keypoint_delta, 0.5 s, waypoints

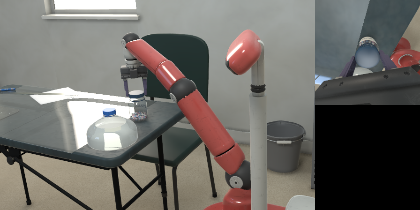R -140 591 1838, 0 100 0, 100 0 1, 67. Camera 1452, -3 34 94, 100 8 0

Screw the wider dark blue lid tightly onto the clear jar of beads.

R501505500509500501489500501
